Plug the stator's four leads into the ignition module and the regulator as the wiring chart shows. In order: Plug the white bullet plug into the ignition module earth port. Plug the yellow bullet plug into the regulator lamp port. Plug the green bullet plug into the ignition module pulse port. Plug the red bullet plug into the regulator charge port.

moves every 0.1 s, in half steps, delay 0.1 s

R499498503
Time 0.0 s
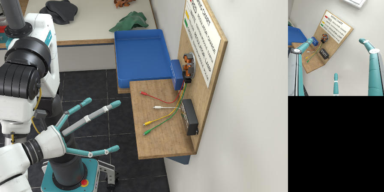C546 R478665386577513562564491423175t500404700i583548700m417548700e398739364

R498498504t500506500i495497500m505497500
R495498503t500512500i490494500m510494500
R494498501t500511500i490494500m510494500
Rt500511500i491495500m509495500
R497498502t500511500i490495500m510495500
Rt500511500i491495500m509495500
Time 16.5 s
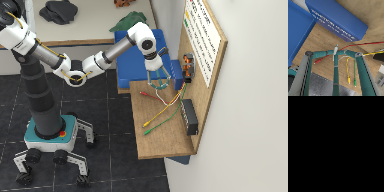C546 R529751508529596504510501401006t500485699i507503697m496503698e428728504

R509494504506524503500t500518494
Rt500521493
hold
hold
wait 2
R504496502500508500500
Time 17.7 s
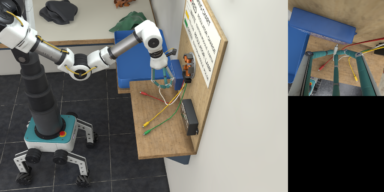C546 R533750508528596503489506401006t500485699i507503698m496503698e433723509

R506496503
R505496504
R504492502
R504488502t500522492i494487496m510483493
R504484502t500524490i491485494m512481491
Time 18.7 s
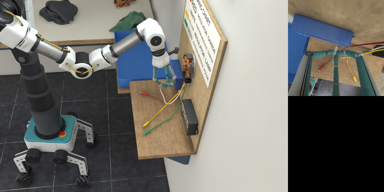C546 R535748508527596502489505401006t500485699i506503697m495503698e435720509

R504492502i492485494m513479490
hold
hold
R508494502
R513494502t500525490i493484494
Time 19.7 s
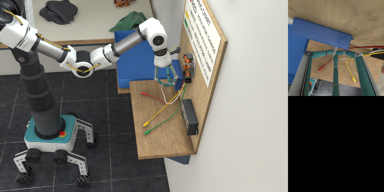C546 R537747508526596502489505401006t500484699i505502697m494503698e437719509

Rt500524492i480489489m524487488
hold
hold
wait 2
R509494500t500518494i488490493m520488491
R504494500t500515495i491492495m516490493
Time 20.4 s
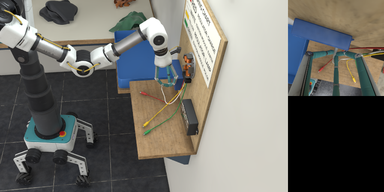C546 R537747509526596503490505401006t500486698i503505696m493505698e437718509

R500494500t500513497i494493497m513491495
R494496501t500511497i496494498m511492496
R488496500t500510497i497495498m510493496
R485496502t500509497i497496498m508494497
R487496501i495496497m506494497
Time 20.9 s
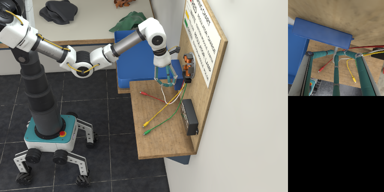C546 R537747509528596503489506401007t500485699i505505697m495505698e436719509

Rt500508498i495497498m502495499
Ri493496497
hold
Ri494497498
hold
R497496502i497497499
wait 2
Rm501494498
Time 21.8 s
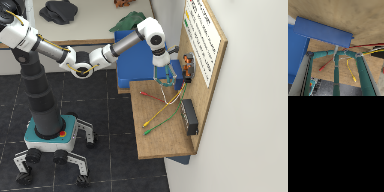C546 R536747509528596503489506401006t500486699i506505698m496505698e435720509

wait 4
Rt500505498i498498499m500495499
Rt500502500i499499500m500499500
R494498501t500499500i501500500m499500500
Rt500499500i501501500m499501500
Rt500498500i502501500m498501500
Rt500498500i502501500m497501500
Rt500496500i505503501m493503501
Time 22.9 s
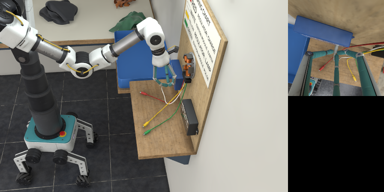C546 R535747508528596502489506401011t500483700i508506698m494506698e435720510

Rt500498500i506503501m492503501
Ri505502501m493502501
Rt500501500i503501501m495501501
R497496502
R494490501i501501500
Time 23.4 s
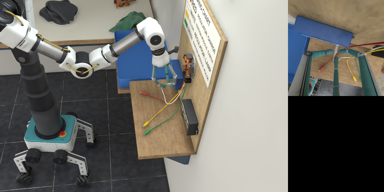C546 R535747509528596502489506401024t500481700i515509699m485509699e435720510

R488482500i501500500
R476472495500498500500i501500500
R461468483498492497500
R442470462490478487500
R426476438483464475500
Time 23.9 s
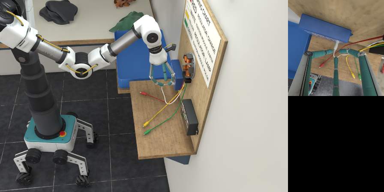C546 R531742507529596503492505400024t500481700i516509699m484509700e434721509

R421488418479458466500
R423500405476456465500e401584407
R434514400475458475500e410566397
R445522395475458489500
R460530396478458510500
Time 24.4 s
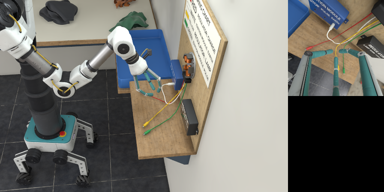C546 R517741488548588499521487403024t500481700i516509699m484509700e416738495

R472534401479458528500
R485536417482460542500e537454394
R497536433486462549500e546426354
R503536445490464552500e551404342
R508536454495466551500e556394367
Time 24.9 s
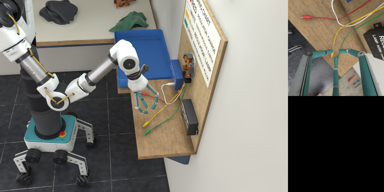C546 R512750470527596499553484416024t500481700i516509699m484509700e416734472

R509534467498470545500e555404414
R513528483500474532500e547422448
R510518494500482521500e531448469
hold
hold
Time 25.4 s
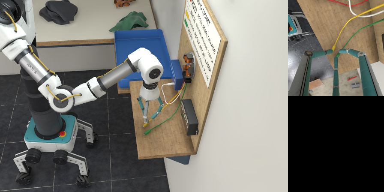C546 R512757464500600500570500429024t500481700i516509699m484509700e426716453

hold
hold
hold
R499506507500488500500e497490486
R498514513500478500500e495482475
R500526516499466498500e494478465
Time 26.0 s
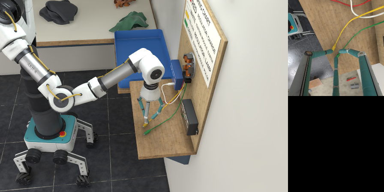C546 R512758464499600500573500431024t500481700i516509699m484509700e426714452

R498534517501462497500e492480465
R497544515502460499500e491488475
R497548511502464499500e492496486
R498542508502470499500
R498534505502478499500
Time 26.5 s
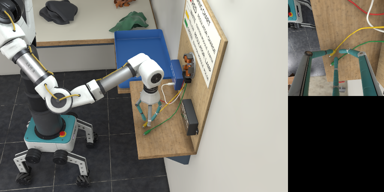C546 R513768467500600500589500455024t500481700i516509699m484509700e424711446

R498522504500486500500
R497512502500492500500
R498504504
hold
hold
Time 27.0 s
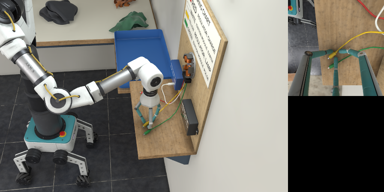C546 R513770467500600500592500461024t500481700i516509699m484509699e424712446

Rt500505500i496498500m504498500
hold
R499504503500500500500t500505500i496497500m504498500
Rt500505500i496497500m504498500
R498504501t500501500i496497500m504498500
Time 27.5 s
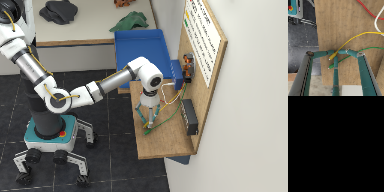C546 R513770468500600500592500461016t500486700i513508700m488507700e424712446

Ri495497500m501500500
Rm499500500
Ri494497500
hold
Ri494496500
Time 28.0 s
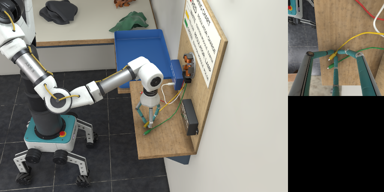C546 R513770468501600501592500462015t500485700i511506700m487507700e424712446

hold
Ri495497500
Ri495497500
Ri495497500
Ri494497500
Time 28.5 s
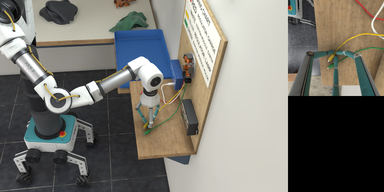C546 R513770468501600501592500462011t500486700i505503700m487507700e424712446

Ri494497500
Rt500502499i498499499m502499499
Rt500510497i489493495m512493496
Rt500518494i479488489m521488491
Rt500522491i473484485m525486488
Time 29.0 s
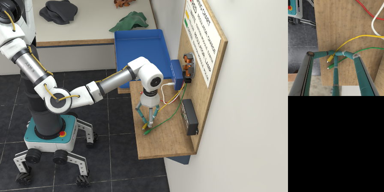C546 R513770468501600501592500462002t500488699i502502699m493504698e424712446

R496498500t500521491
R496488500i473483485
R496476500499496498500
R497464502500488496500t500517494i477486488m518490492
R497456502496470484500t500514495i481488491m514492494
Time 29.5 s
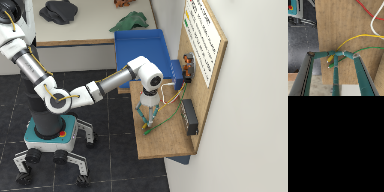C546 R513769467501600500593499463000t500490698i502502699m495503697e424712446

R494454501491448468500
R493458499483430454500
R492462498477424447500t500515494i479487489m515491493
R496468500470422443500t500517493i477486487m518490491
R500472500464422445500t500519492i474484486m520488490
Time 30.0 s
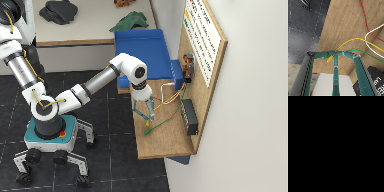C546 R514760466528596495596472505000t500490698i502502699m495503697e414711435

R506474499458422450500t500520492i473484485m522488489
R512476500451422459500
R521478500448420472500
R530478499446418489500t500517494i477486488m518490492
R539478496448416509500t500514495i481488491m514492494
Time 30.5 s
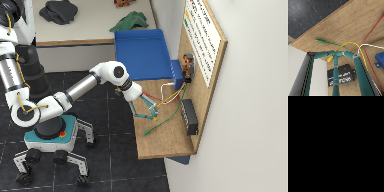C546 R519755466559580493563459566000t500490698i502502699m495503697e399707423

R547478494453416527500
R553480495460416539500
R557480500467416547500t500517493i478487488m517491492
R555480503472418544500t500519493i476485487m520489491
R550482506480426537500t500521492i473484485m522488489
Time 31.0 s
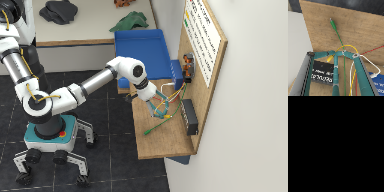C546 R528752464543590499515494599000t500489699i501502699m494503697e413696424

R541484507484438525500
R531488506488454516500
R521492504492468507500t500514495i481488491m514492494
hold
R501496502497494499500
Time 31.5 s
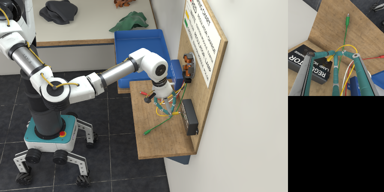C546 R535750466527596504477503597000t500489699i501502699m494503697e428688433

Ri481488490
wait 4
R498496501
R496496500
hold
R497496502
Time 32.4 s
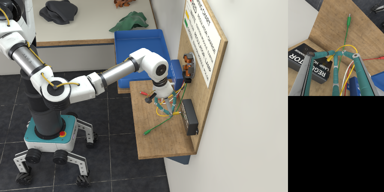C546 R536750465528596503475504597000t500489699i501502699m494503697e429688433

hold
hold
R498496501498496505500
R500494500497492511500
R500494500495490516500
R501494502495488516500
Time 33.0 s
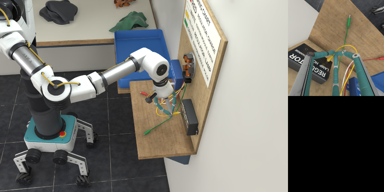C546 R535750465525597503474504596000t500489699i501502699m494503697e430688434

R501494502494488517500
R499494503495488516500
R499494503495492512500
hold
hold
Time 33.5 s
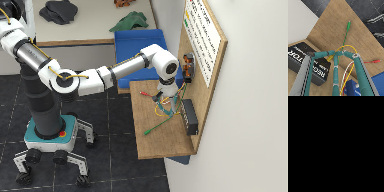C546 R535750465513599502465503594000t500489699i501502699m494503697e436684440

hold
R498496501
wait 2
R502496503502502499500
R506496503
R508498502
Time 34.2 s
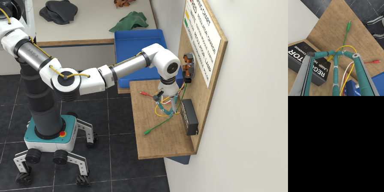C546 R535749465512599502465503594000t500489699i501502699m494503697e437684441

R506498503
R505498504
R505494504t500516494i479487489m516492493
R504490502t500518493i477486487m519490491
R504486502t500520492i474484486m521488490
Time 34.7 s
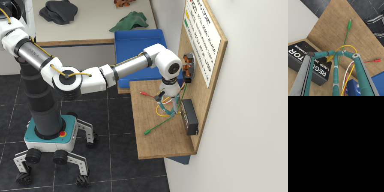C546 R537750465512599502466502594000t500489699i502502699m494503697e438684442

R504486502t500521492i473483485m522488489
R504486502
R504488502t500521491
R505488504
hold
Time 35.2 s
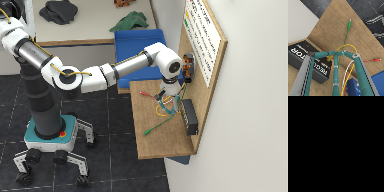C546 R537748465512599502466502594000t500490699i502502699m494503697e439683443

hold
R504494502
hold
hold
R507494505500500496500
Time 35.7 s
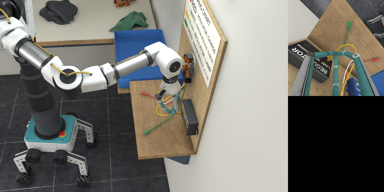C546 R537748465512599502466502594000t500490699i502502699m494503697e439683443

R510494506501500493500
R513494506500500491500
R516492505501500490500
R517492506501500490500
R520494507501498490500t500520492i472482484
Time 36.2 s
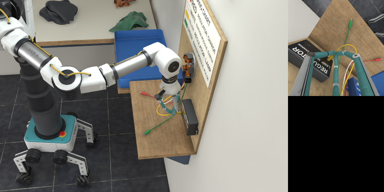C546 R538748465514599502466504594000t500491698i502503700m495503697e438684442

Rt500516494i471482484m518488491
Rt500516494i469481482m519486490
hold
hold
R512490509
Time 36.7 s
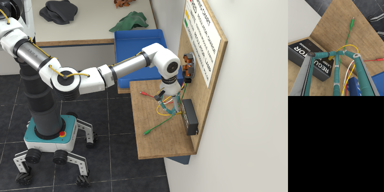C546 R539748465517599502466504594000t500494696i505505701m499504697e438684442

R512488509
R514486508
R514486508
R511490507
R512490509
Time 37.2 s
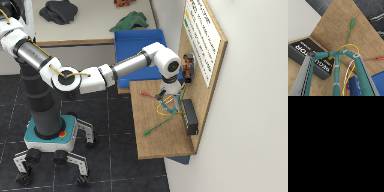C546 R539747465517598502466504594000t500494697i505504701m498504697e438684442

hold
hold
R508492507t500514495i471482484m515488491
R504494507t500511496i475485487m511490493
R498494505t500509497i478486489m508492495
R493494504t500507499i481488491m506493497
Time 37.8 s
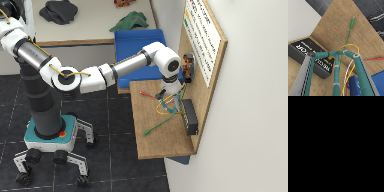C546 R539746465517598502466504594000t500493697i505504701m498504697e438683442

R489494501501500497500t500506499i483489492m505495498
R487496501t500505499i485491493m503497499
Ri486492494m503498499
Rt500503499i489493495m502499499
R494498501t500501500i492495496m501501500
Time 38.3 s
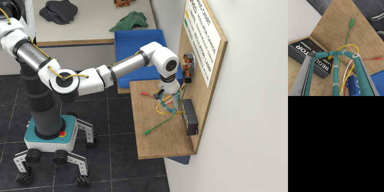C546 R538746465519598502466504594000t500492698i503502701m495502697e436684439

hold
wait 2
Rt500501500i496497498m502500500
Rt500496501i503502499m498503501
R497496502t500491501i512506500m493505501
R497496502t500490501i514508500m492506501
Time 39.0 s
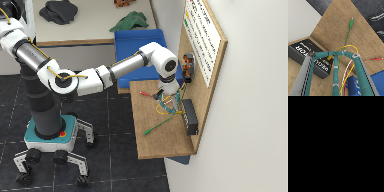C546 R538746465519598502466504594004t500490699i503502699m491505699e435684439

Ri512507500
Ri505503500
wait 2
R497494502
R494486501
R484476500499500498500
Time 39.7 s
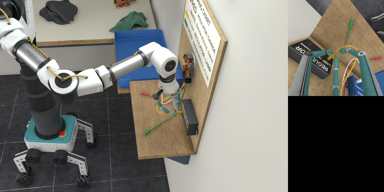C546 R537746465519598502466504594025t500481700i516510700m483510700e435684439

R469466499498500497500
R450468494493498483500e447496438
R430476487489498465500
R412494483484496452500
R399516479487496457500
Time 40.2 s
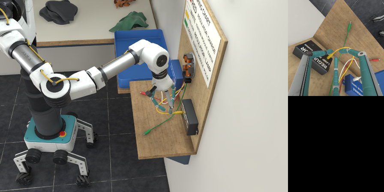C546 R532741463527596499466511593025t500481700i516510700m483510700e427684430

R400536478489494476500
R423552477497494515500
R449560478503494549500
R478556485508494567500
R494546494509494564500
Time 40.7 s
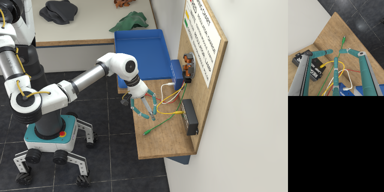C546 R514748458535593494464520591025t500481700i516510700m483510700e409685417

R503534501508496551500
R505524504505498534500
R502514503502498520500
hold
hold
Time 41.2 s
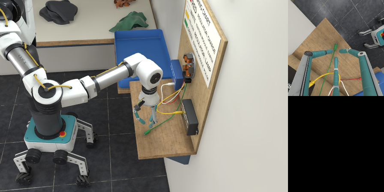C546 R512757457501600500458500591025t500481700i516510700m483510700e424686428

hold
hold
R500516500
R500534500499502498500
R498554501
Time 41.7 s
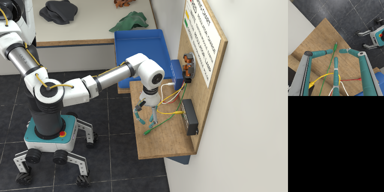C546 R512758457500600500457500590025t500481700i516510700m483510700e424686428

R498558501
R498550501500502500500
R498538501
R498524501
R498514501
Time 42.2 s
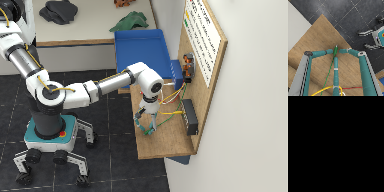C546 R512769457500600500458500591025t500481700i516510700m483510700e424690430

hold
hold
Rt500503500i498498500m502498500
Rt500505500i496497500m504497500
Rt500505500
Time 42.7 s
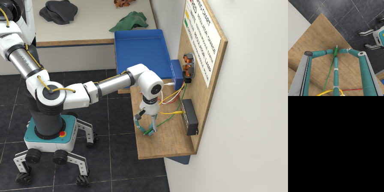C546 R512770457500600500459500591025t500482700i516510699m484510700e424691430

R497504502t500505500i496498500m504497500
Rt500506500i496498500m504497500
R495504503500500500500t500501500i499500500m500499500
Rt500510497i489493496m511493496
Rt500518493i479487491m521487491
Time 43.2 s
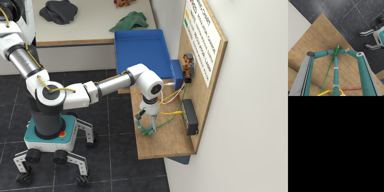C546 R513770456501600500459500591016t500486700i512508700m488508700e424691430

R496502505t500525490i472483486m527483486
R496494505i477484488m523485488
R496484505500502500500
R492472507499508498500t500523491
R489462509500518496500t500516494i488488494m514489493
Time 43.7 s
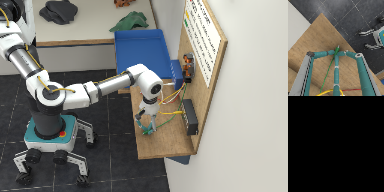C546 R512770457500600500459500591006t500488699i504507697m495506698e424691430

R485462518502542487500
R483464523505568476500
R482470533510584469500e444506458
R482470540513588463500
R484474548520586459500
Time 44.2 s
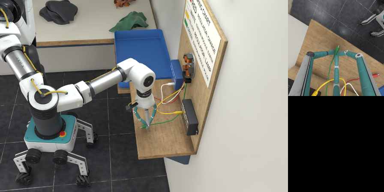C546 R511763460512599499492502600006t500488699i504507697m494506698e417691425

R484478553524586457500
R485480559529584458500
R487480562535582460500
R490482568540580461500
R492484571544580464500
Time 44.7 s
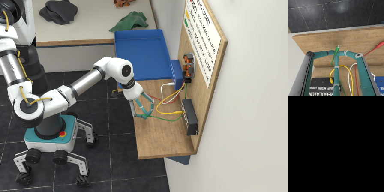C546 R510758471541591499549479584006t500488699i504507697m494506698e405697420

R494486575548580468500
R499486579551578473500t500519493i485486492m516488492
R501488580555576480500t500521492i482485490m519486490
R506486579558576488500t500523491i480483489m522485489
R510486579558576497500
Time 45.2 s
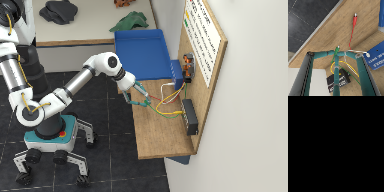C546 R511755486560580499576444532006t500488699i504507697m495506698e401712427

R514486577558576504500t500520492i484486491m517487491
R517488575557576511500t500516494i488488493m513489493
R521488573556578517500
R525488569553578521500e558538619
R530486566549578525500e565522622
